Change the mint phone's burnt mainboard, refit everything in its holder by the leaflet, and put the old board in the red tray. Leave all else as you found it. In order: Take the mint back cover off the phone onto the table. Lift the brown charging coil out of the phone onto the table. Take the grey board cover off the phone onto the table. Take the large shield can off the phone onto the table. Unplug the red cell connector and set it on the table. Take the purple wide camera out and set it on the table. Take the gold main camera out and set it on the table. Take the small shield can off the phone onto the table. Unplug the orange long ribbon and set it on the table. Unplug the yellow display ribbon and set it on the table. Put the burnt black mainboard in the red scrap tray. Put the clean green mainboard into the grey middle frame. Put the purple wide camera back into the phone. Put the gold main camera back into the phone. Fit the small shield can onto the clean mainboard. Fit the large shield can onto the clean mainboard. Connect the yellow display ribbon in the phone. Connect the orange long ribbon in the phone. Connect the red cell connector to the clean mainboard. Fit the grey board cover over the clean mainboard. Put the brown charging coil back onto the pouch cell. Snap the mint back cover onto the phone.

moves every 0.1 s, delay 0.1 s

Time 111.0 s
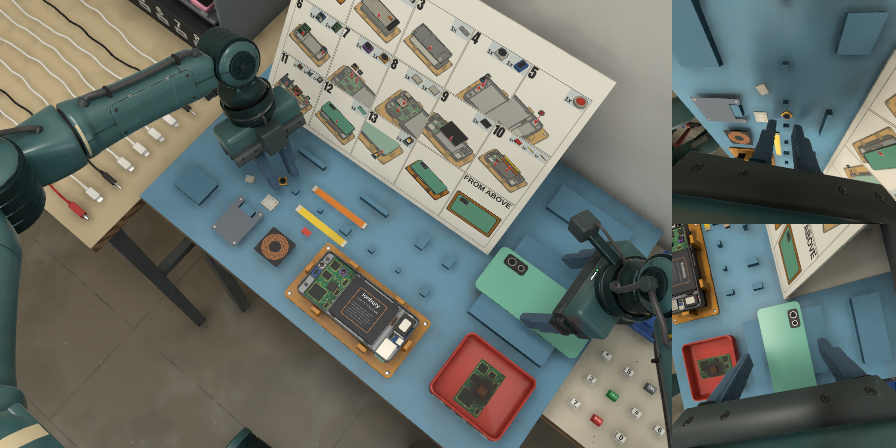C570 R569700300473594521562500579090e579646214 L481711344526590466579500561019e413647312

L501506500500501500497
L500503500
L500501500500500500497
hold
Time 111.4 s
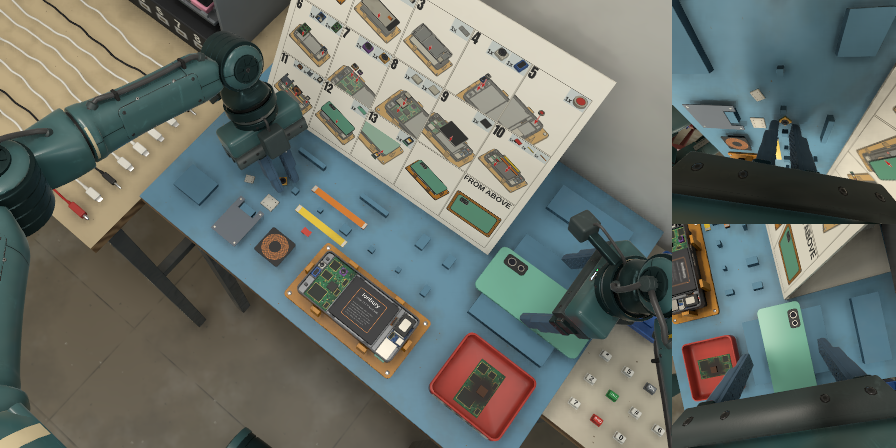C570 R569700300473594521562500579090e579646214 L481713344526590466580500560016e414647312

L500501500500500500497
hold
L500501500500500500497
hold
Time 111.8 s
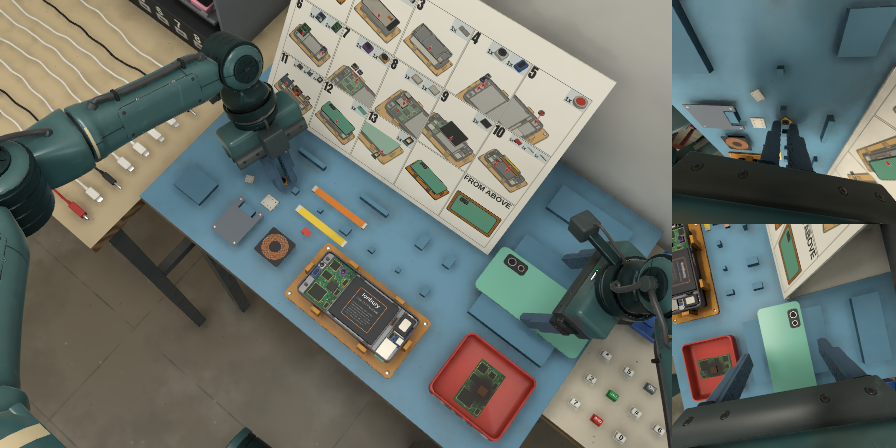C570 R569700300473594521562500579090e579646214 L481713344526590466580500560010e414647312

hold
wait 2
L500495500
L500488500500501500500
L500481499500507500500
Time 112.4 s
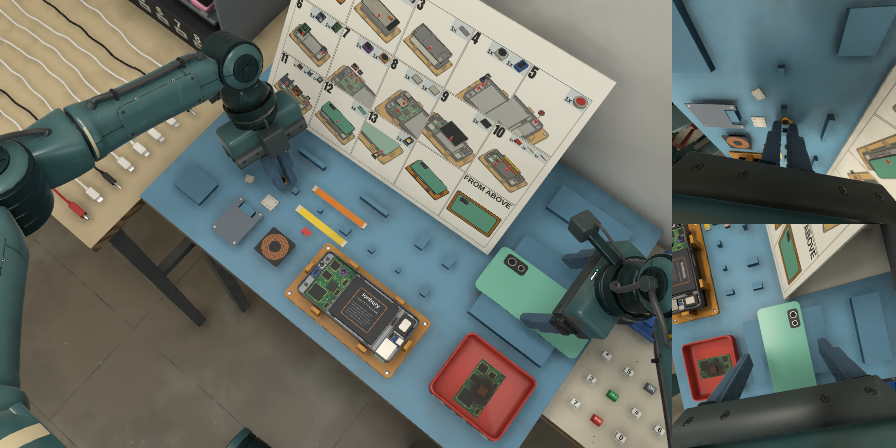C570 R569700301473594521562500579090e579646214 L481711344526590466580500560009e414647312

L502479494500514500500
L511483480500517500500
L518489466500517500500
L522495457500517500500e508498502
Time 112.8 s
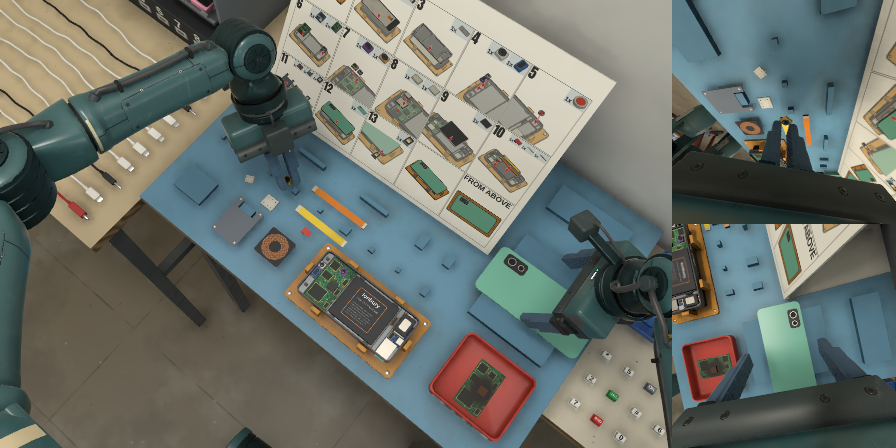C570 R569700301473594521562500578090e579646214 L485704337518590461591499541009e416645313

L523498456500517500500
L524499457500517500500
L522500459499517500500
L519501464499517500500
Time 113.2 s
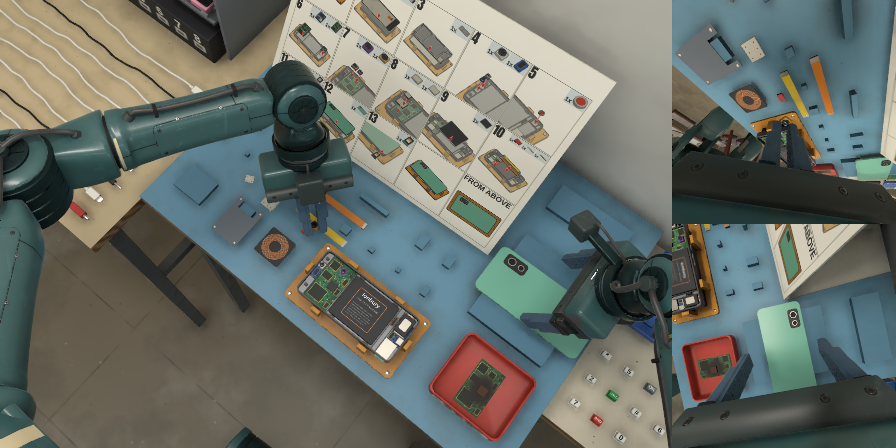C570 R569700301473594521562500579090e579646214 L495703319508590458599499517009e422645314

L514501472500517500500
L509502482500517500500
L505503490499516500500
L501503496499510500500
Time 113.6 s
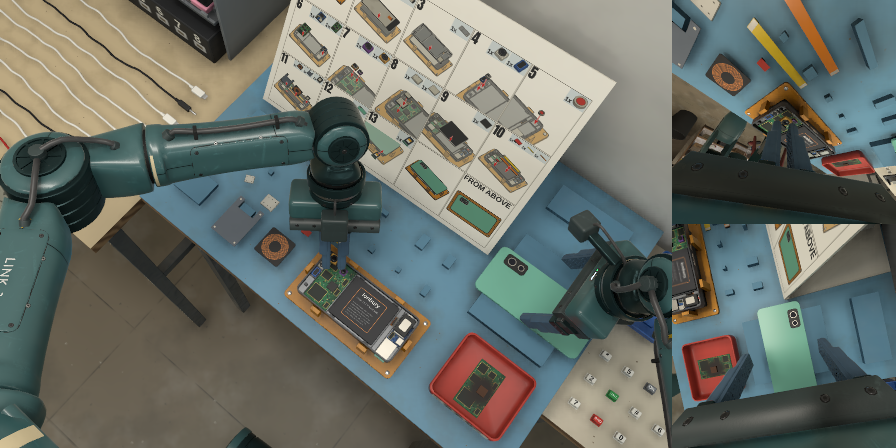C570 R569700300473594521562500579090e579646214 L500704310497590457600500492009e429647314

hold
hold
L500500500
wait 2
L500503500
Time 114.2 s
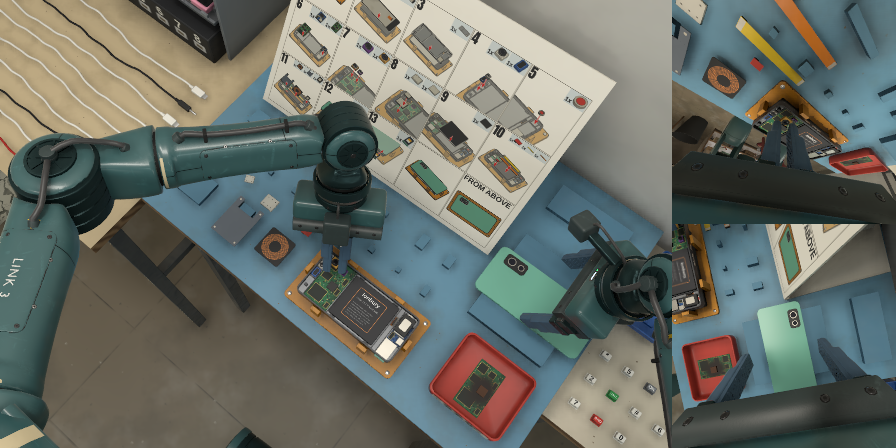C570 R569700301473594521562500579090e579646214 L500705310496590457599499489009e430647313

L500506500
L500507500
L500505500
L500505500
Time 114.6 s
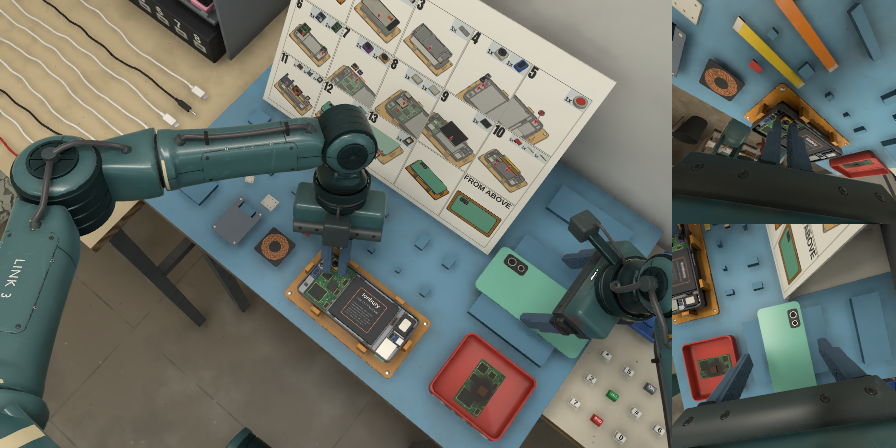C570 R569700301473594521562500579090e579646214 L500707310496590457599500489009e430648313

L500505500
hold
L500504500501500500500
hold
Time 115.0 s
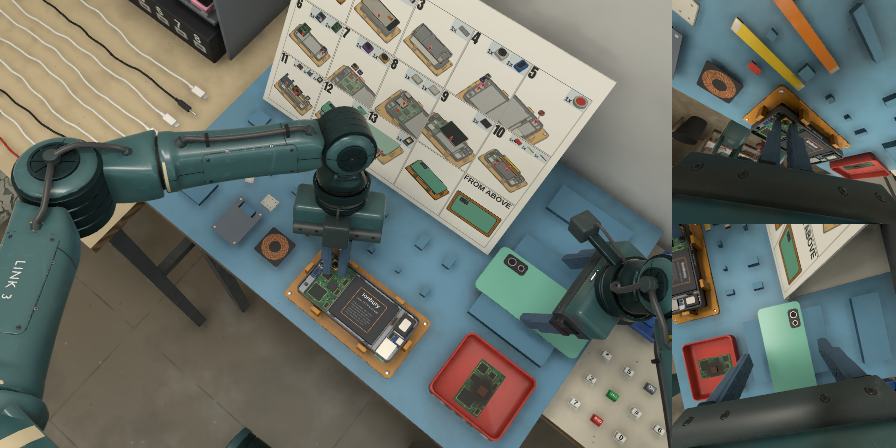C570 R569700300473594521562500579090e579646214 L500707310496590457599499489009e430648313

hold
hold
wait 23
L500503500500500500505
hold
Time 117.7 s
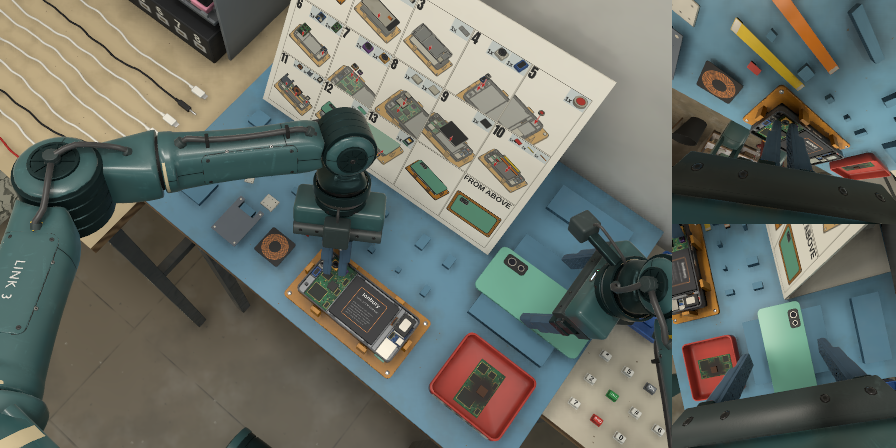C570 R569700300473594521562500579090e579646214 L500707310496590458599499489010e430648313

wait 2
L500502500
L499497500
L498493502
L493492508499501500500
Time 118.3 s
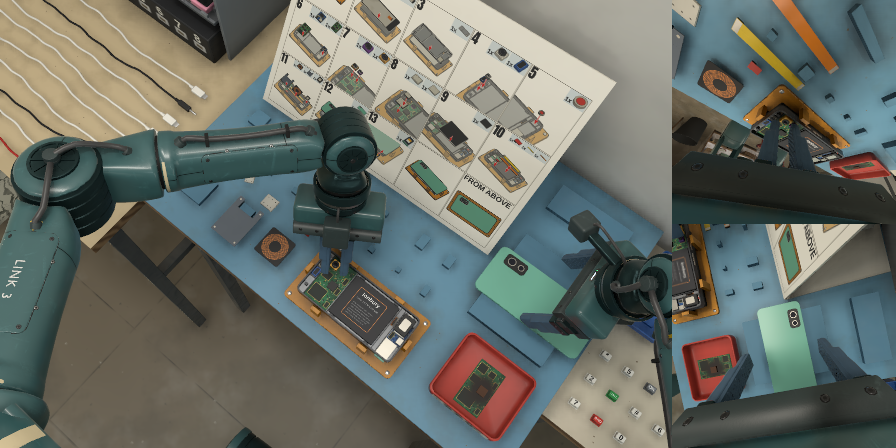C570 R569700301473594521562500579090e579646214 L499706310496590458599499489014e430648313

L486494516499502500509e492492502
L476498526498502500500
L471499533498502500500
L468500536499502500500
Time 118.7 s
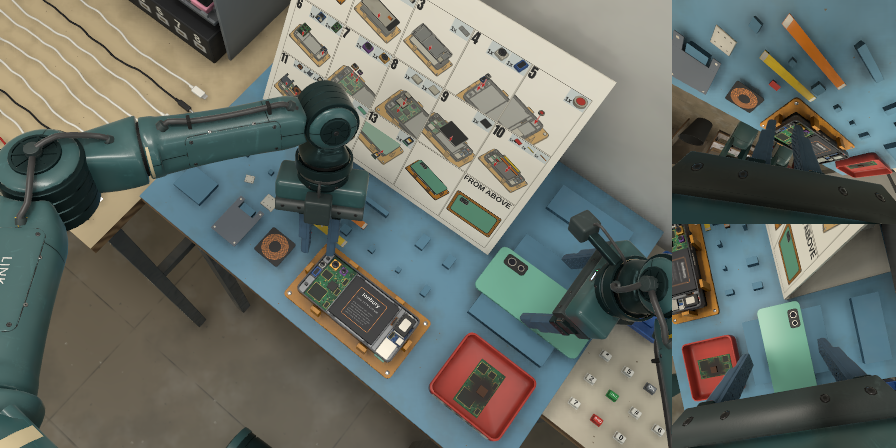C570 R569700301473594521562500579090e579646214 L490705320495589455599499486023e425645314

L468500536499503501500
L468500536499503501500
L469500536499503500500
L469500535499502500500
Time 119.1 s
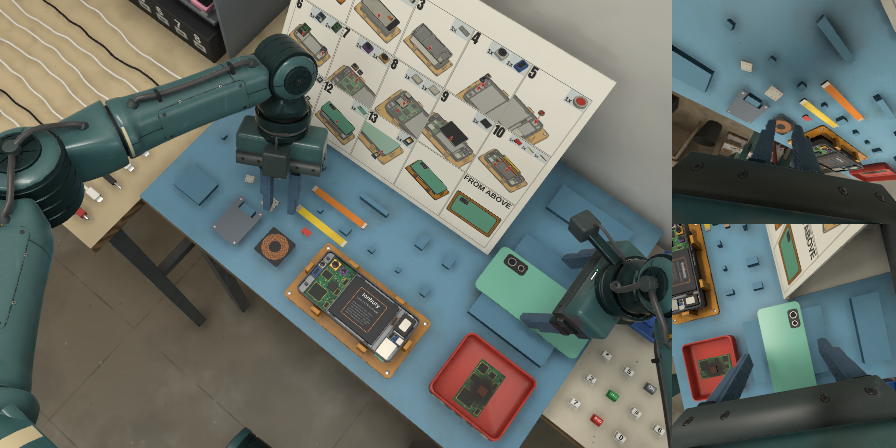C570 R569700301473594521562500579090e579646214 L477704335493589454598499482023e422644314

L472503531499502501500
L479510523499503501500
L487515514499503501500
L494515507499503501500
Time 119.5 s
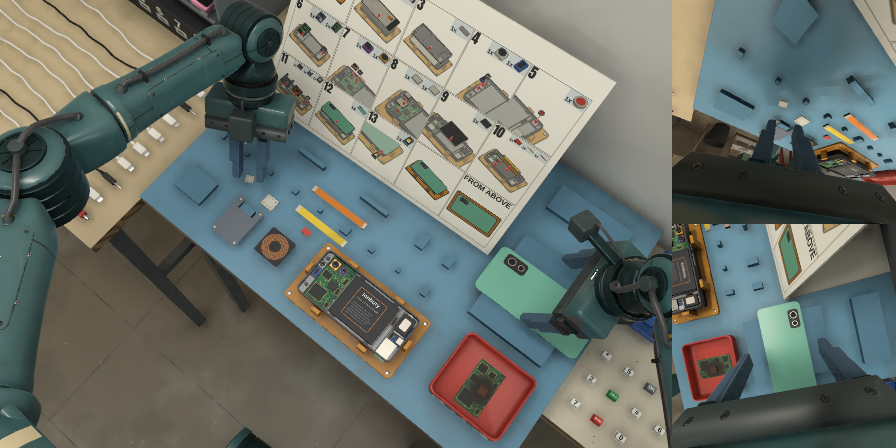C570 R569700301473594521562500578090e579646214 L467708345491587452598499479023e425645314

L499511502499502500500
hold
hold
L500500500
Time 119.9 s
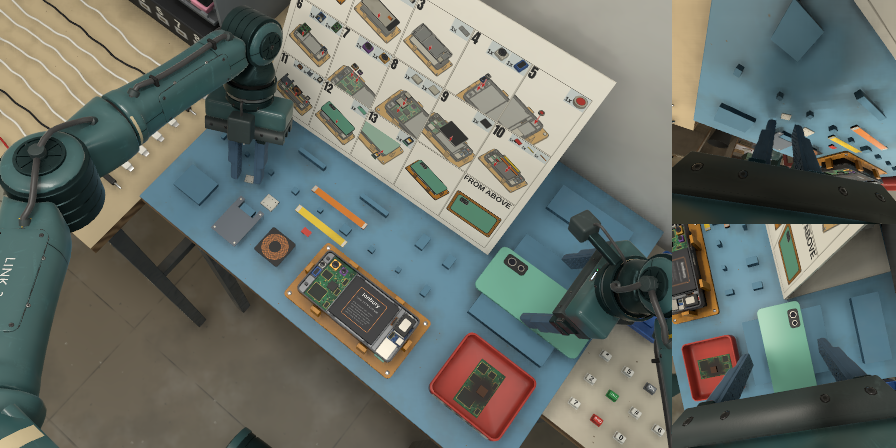C570 R569700300473594521562500578090e579646214 L467711345490587452597499477023e428646314

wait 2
L500504500500500501500e503498500
L499507499
L500507499
L500506499500501500500
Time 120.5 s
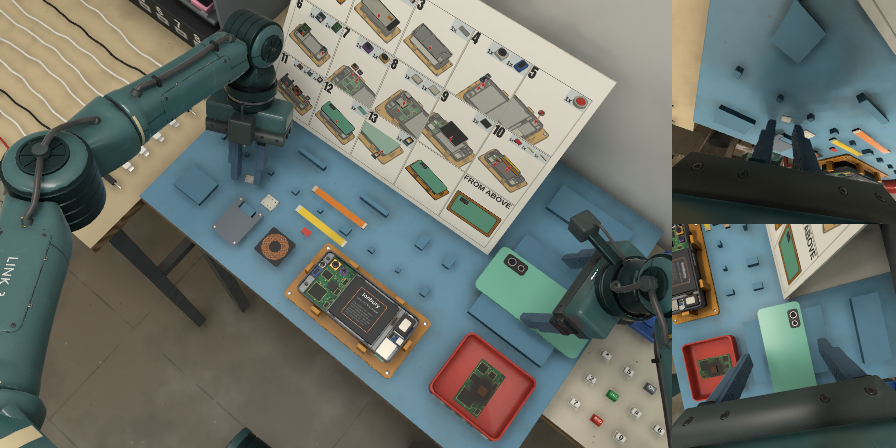C570 R569700301473594521562500579090e579646214 L467712345489587452597500477023e428646314

hold
hold
hold
L500500500500500500497
hold
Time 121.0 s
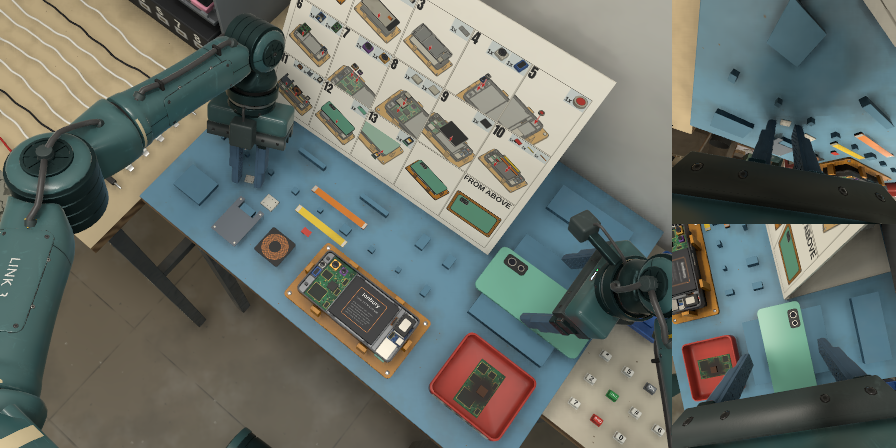C570 R569700300473594521562500579090e579646214 L467714345489587452597500476023e429647314

L500500500500500500497
L500500500500500500497
hold
L500500500500500500497
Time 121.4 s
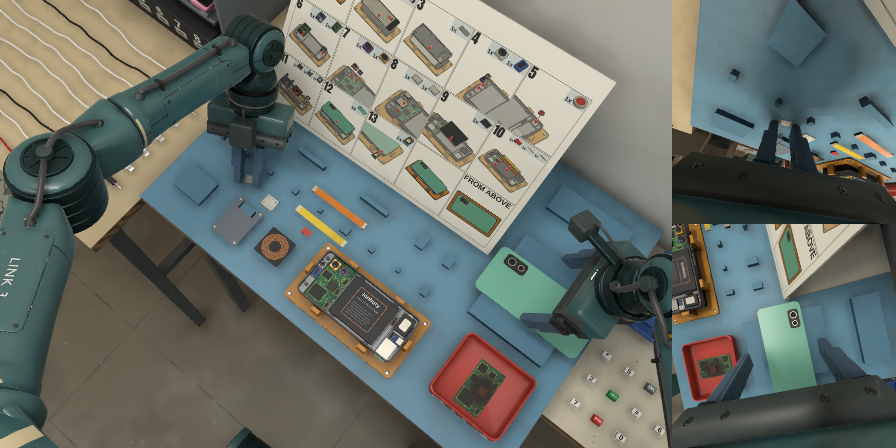C570 R569700301473594521562500579090e579646214 L467714345488587452597500476017e429647314

hold
L500500500500500500497
hold
L500500500500500500497
L500500500500500500497
L500500500500500500497
L500500500500500500497
L500500500500500500497
hold
L500497500500500500497
L500492500
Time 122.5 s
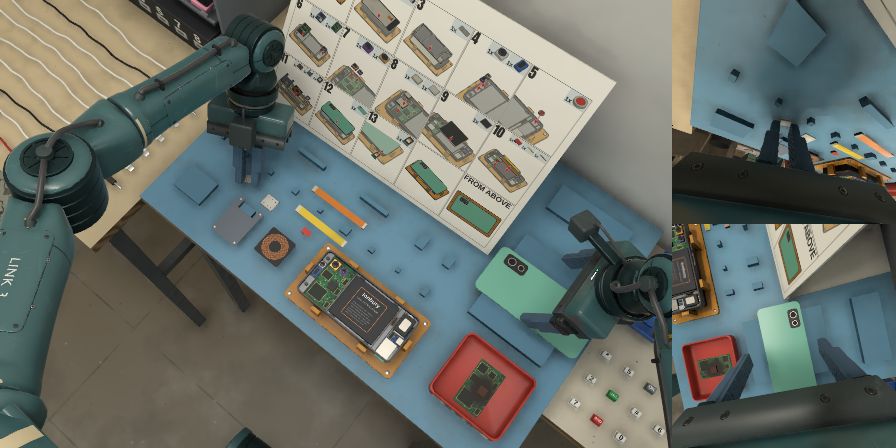C570 R569700300473594521562500579090e579646214 L467714345488587452597500476013e429647314

L501485500500502500500
L502480498500505500500
L507481490500507500500
L517487476500508500500
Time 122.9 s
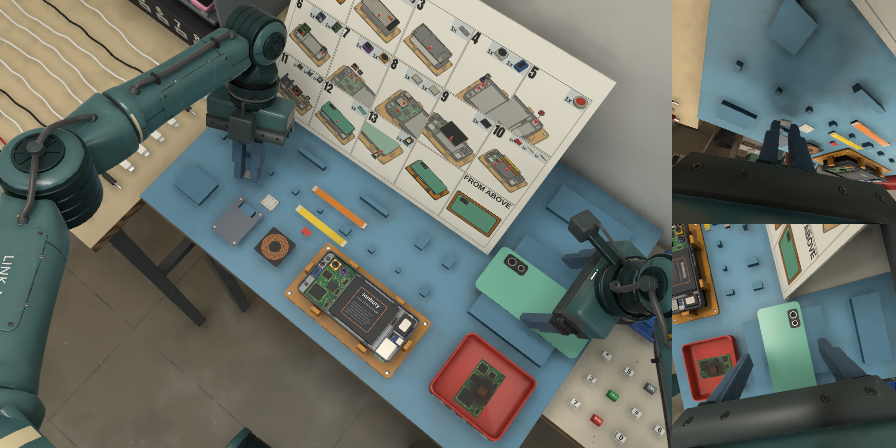C570 R569700301473594521562500579090e579646214 L467707344486587453596500472013e427644314

L525492466500508500500
L528497462499508501500e505500500
L529499461499508501500
L530500461500509500500
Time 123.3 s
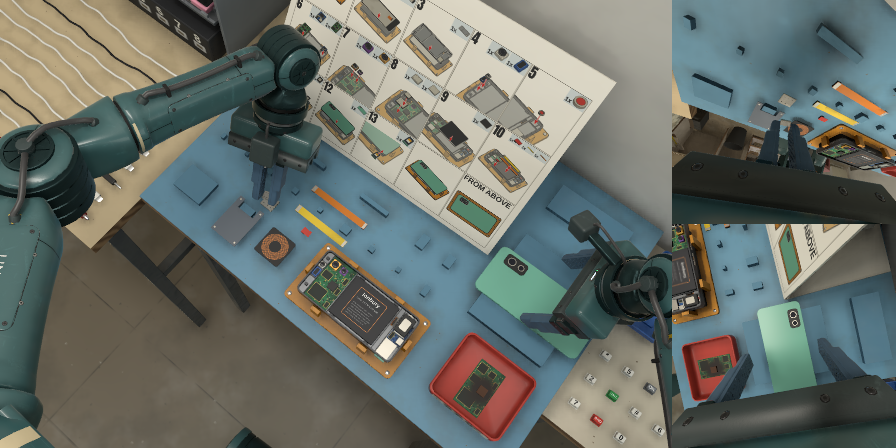C570 R569700300473594521562500579090e579646214 L478704330480587455592501460013e428644314

L529500461500508500500
L528500462499508500500
L525500467499508500500
L520501472500508500500
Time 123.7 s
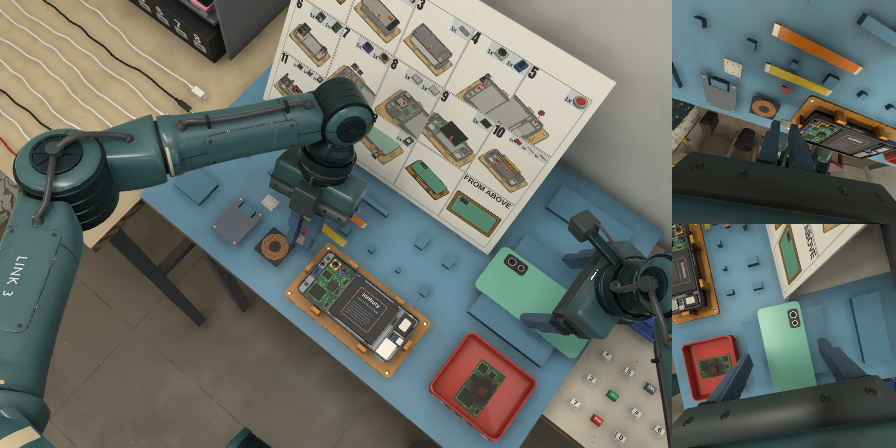C570 R569700300473594521562500579090e579646214 L490704314474587457586501449013e435646313

L514502480500508500500e514501498
L509504488499509500500e512500498
L505503495499507500500e509499499
hold
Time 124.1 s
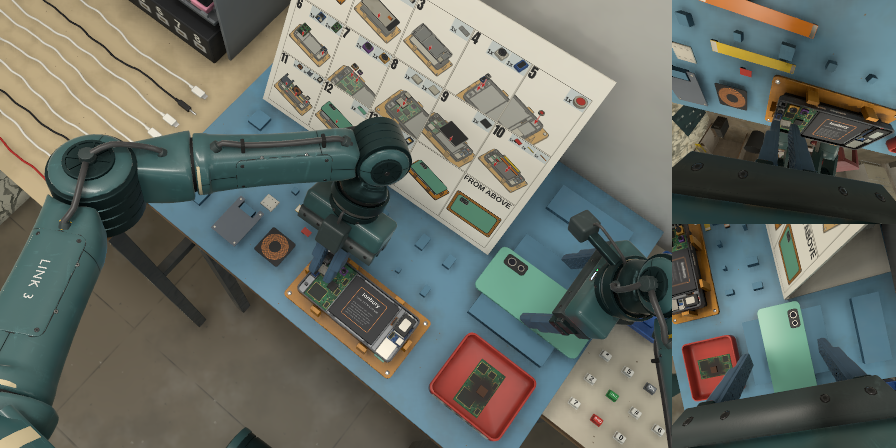C570 R569700300473594521562500579090e579646214 L496705307469586460579501439013e441647313

hold
hold
L500502500500501499500
L500505500
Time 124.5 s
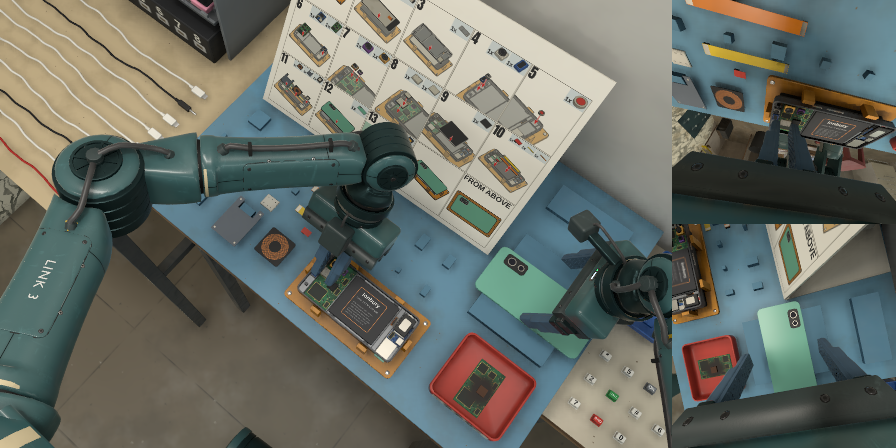C570 R569700301473594521562500579090e579646214 L496706307469587461578500438013e441647313

L500506500500501499500
L500505500
hold
hold
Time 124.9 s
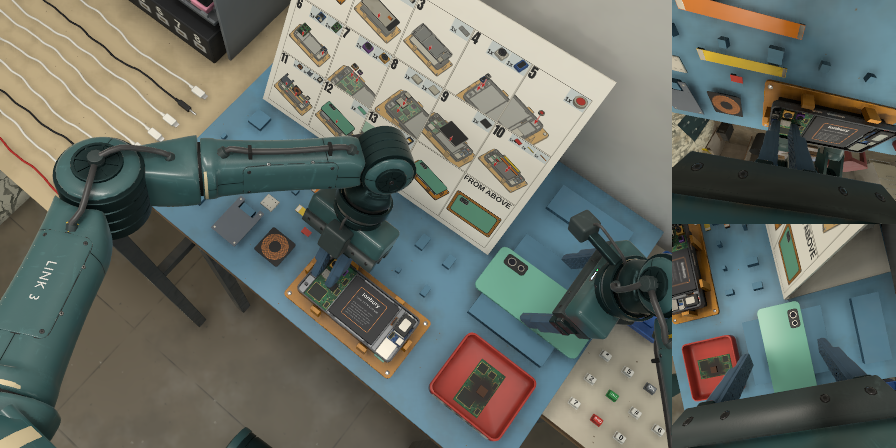C570 R569700301473594521562500579090e579646214 L496707307469587461578500437013e440647313

hold
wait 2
L500500500500500500504
hold
L500498500
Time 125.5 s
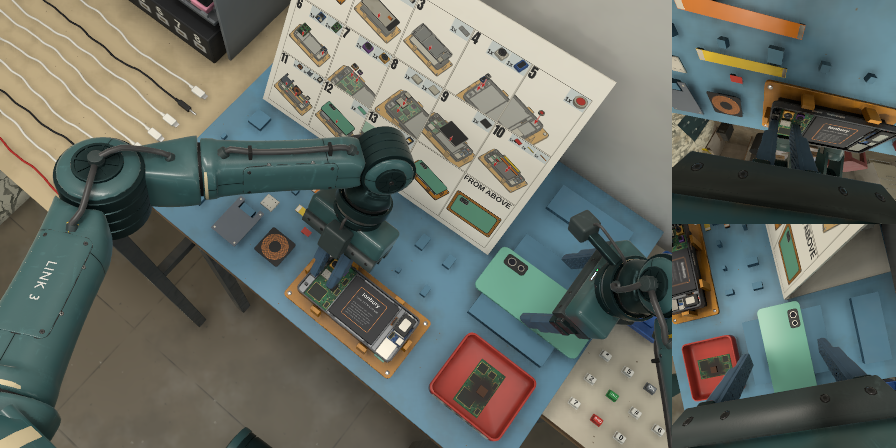C570 R569700300473594521562500578090e579646214 L496707307469587461578500437017e440647313

L500494500
L500494500
L500498499500499500500
L500502499500498500500
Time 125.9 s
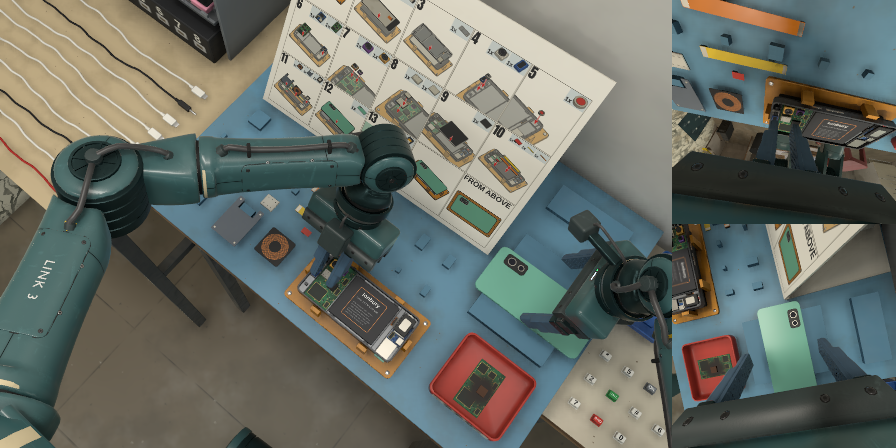C570 R569700300473594521562500579090e579646214 L496706307469587461578500437017e440647313

hold
hold
L500500500500500500483
hold
hold
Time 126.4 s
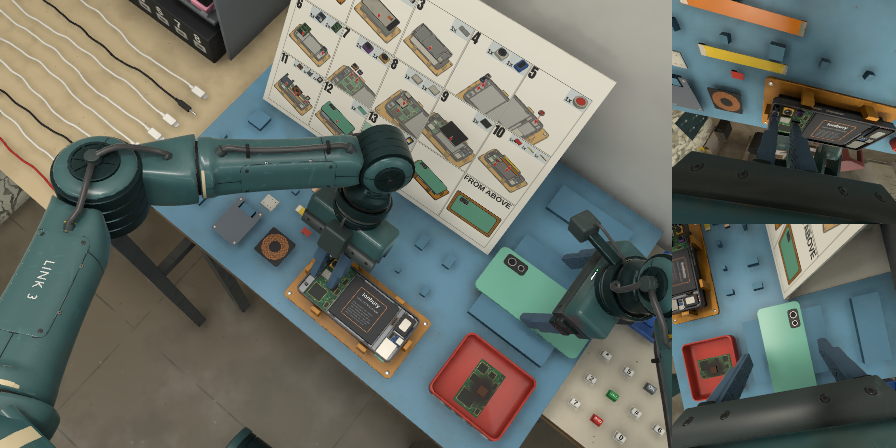C570 R569700300473594521562500579090e579646214 L496706306470587461579499438012e440647313

hold
hold
L500502500
L500504500
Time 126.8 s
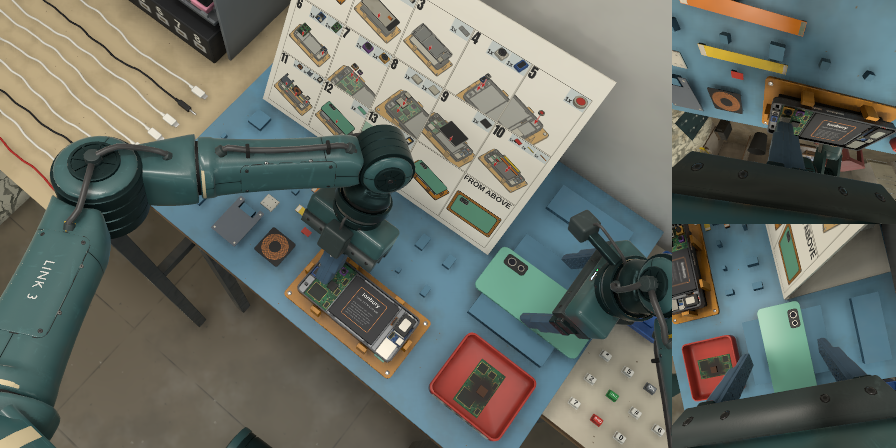C570 R569700300473594521562500579090e579646214 L496706306470587461579499438000e440647313

L500506500
L500505500
L500504500
hold
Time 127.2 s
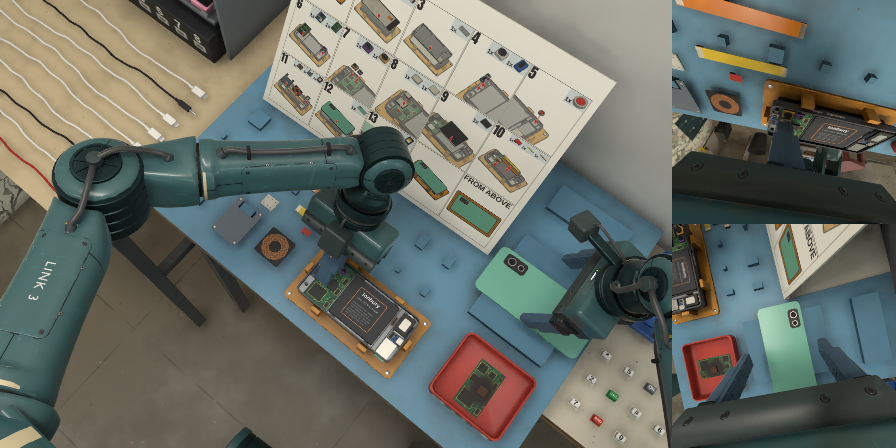C570 R569699300473594521562500579090e579646214 L496707307470587461579499438000e440648313

hold
hold
L500503499
L500498499
L499493501
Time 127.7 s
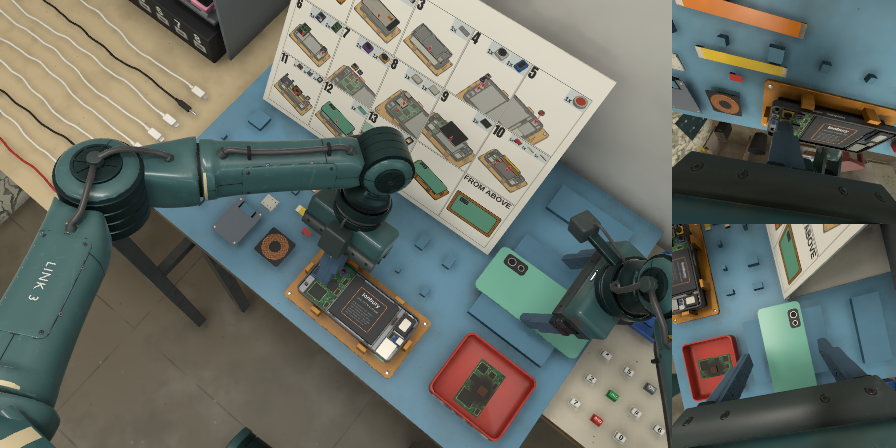C570 R569700300473594521562500579090e579646214 L496707307470587461579500438000e440648313

L495491507
L489493515500500500534
L482497526
L477499534
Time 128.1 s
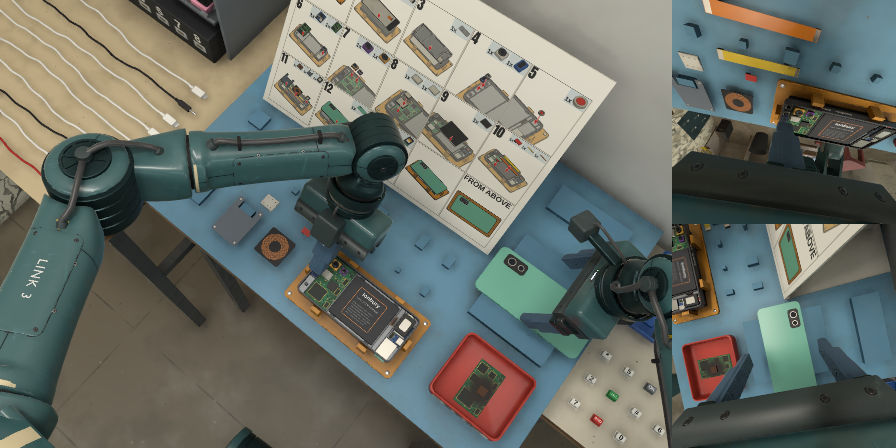C570 R569700300473594521562500579090e579646214 L492705312470587461579499438007e437646313

L474500538
L474500538
L475500538e493492502
L477502535
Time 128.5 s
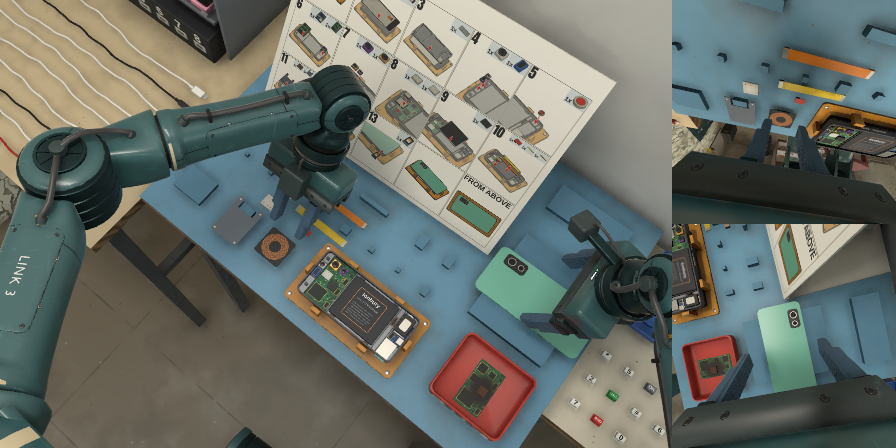C570 R569700301473594521562500579090e579646214 L481705328470587460579499438034e432644314

L482508527
L488514517
L494515508
L498512503
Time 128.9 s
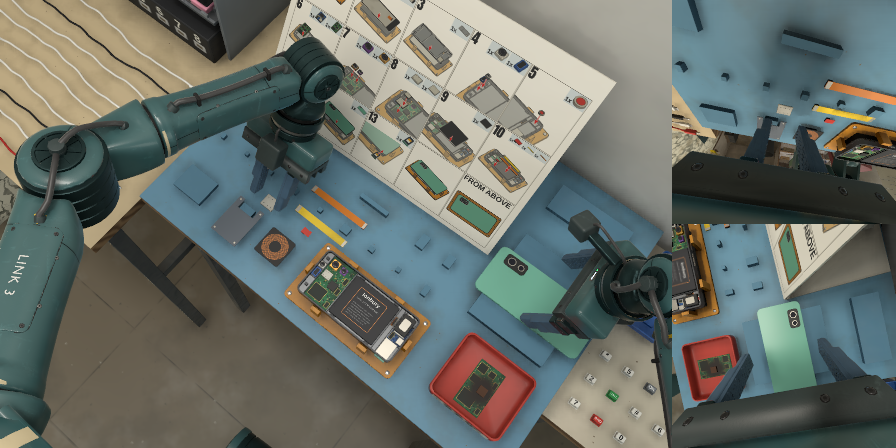C570 R569700301473594521562500578090e579646214 L475708336470587460579499438034e432644314

L500507500
hold
hold
hold
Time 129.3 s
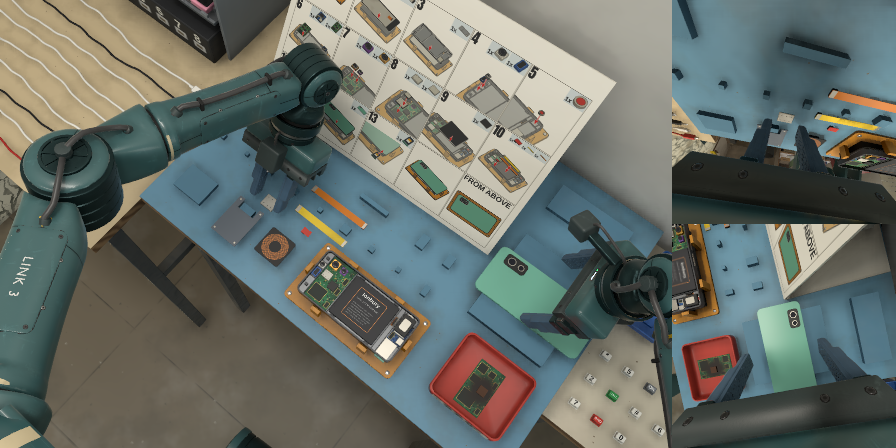C570 R569700300473594521562500579090e579646214 L475711336470587461579500438034e433646314

L501503501
L501507501500501501500
L500508500
L500506500
hold
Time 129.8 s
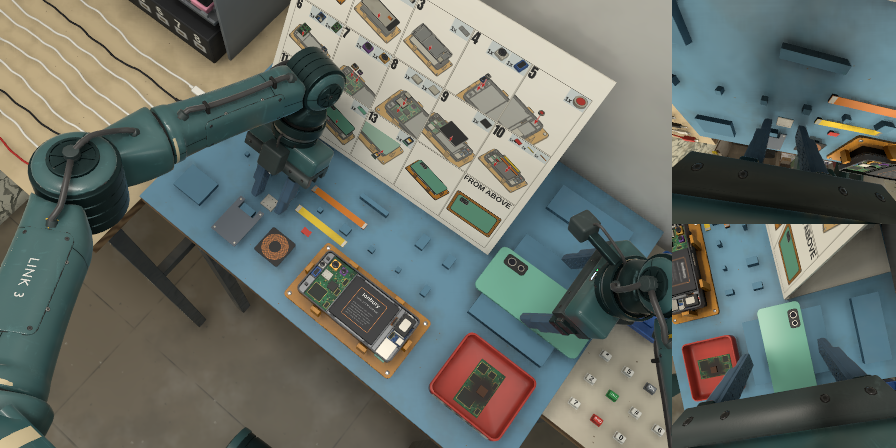C570 R569700301473594521562500579090e579646214 L475713337468586461578500437034e435647313

hold
L500500500500500500496
hold
L500500500500500500496
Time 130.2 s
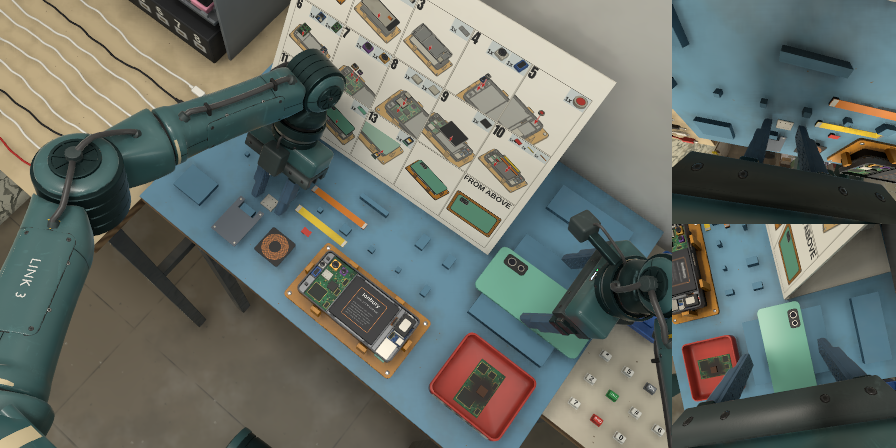C570 R569700301473594521562500579090e579646214 L475714337468586461578500437030e435647313

L500500500500500500496
hold
L500500500500500499496
L500500500500500499496
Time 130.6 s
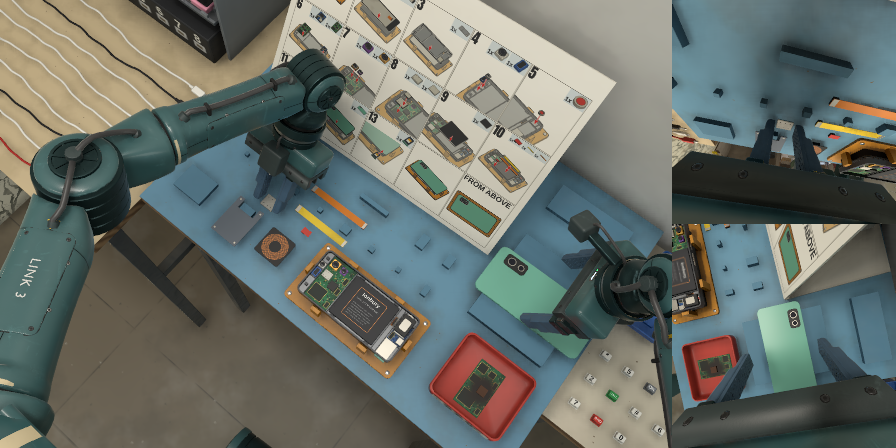C570 R569700301473594521562500579090e579646214 L475714337468586461578500437023e435647313

L500500500500500500496
L500500500500500500496
hold
L500500500500500500496
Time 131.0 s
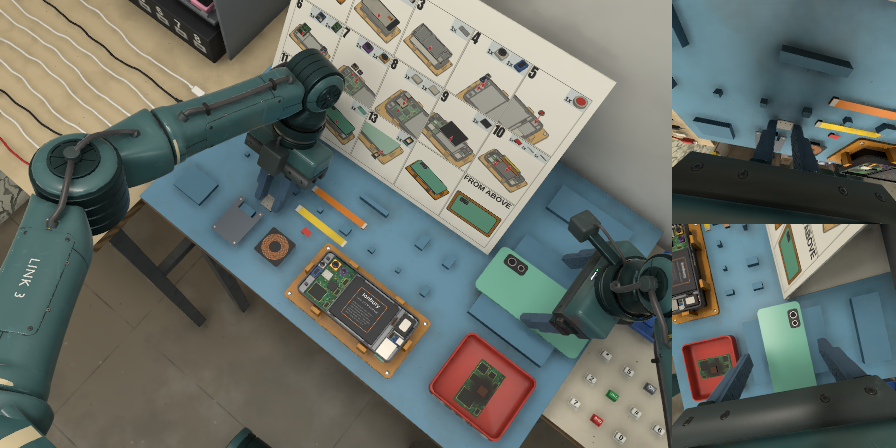C570 R569700300473594521562500579090e579646214 L475714337469587461578500437021e434647313

L500500500500500500505
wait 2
L500495500
L500488499
L501481498
L503479494
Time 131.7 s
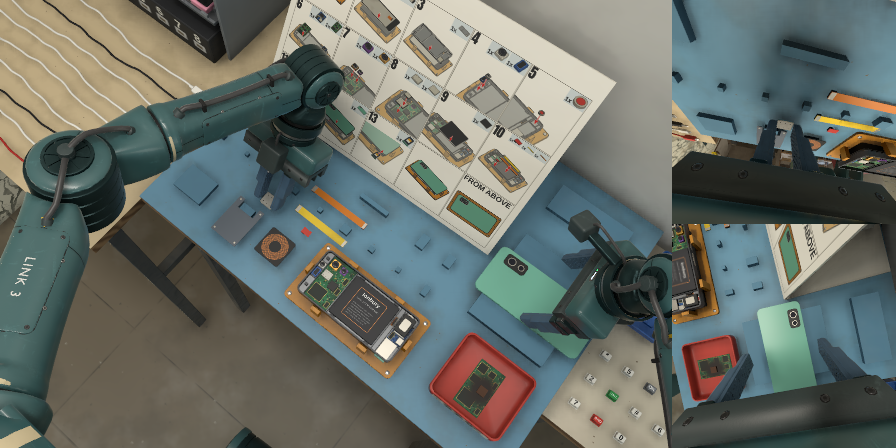C570 R569700301473594521562500579090e579646214 L475709336469587461578500437021e433645314

L510483481
L517489466
L521495458e500500500
L523499455e505501500
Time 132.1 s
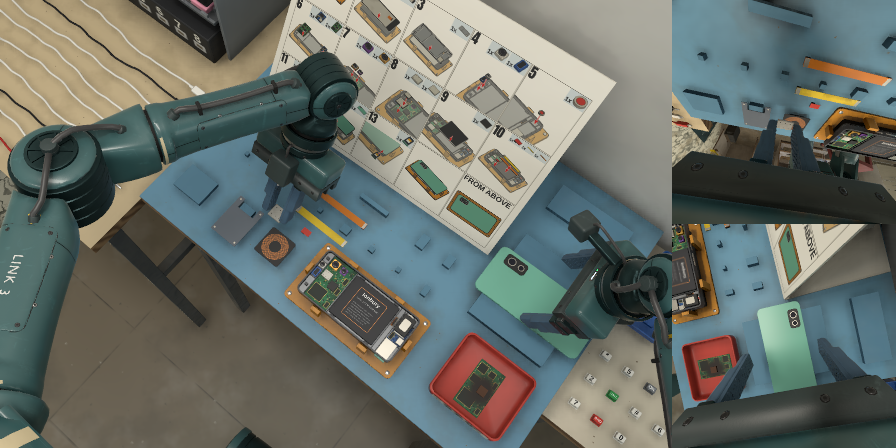C570 R569700300473594521562500579090e579646214 L480704327469587462578500437021e431644314

L523500456
L522500458
L518500464499499500500
L515501472
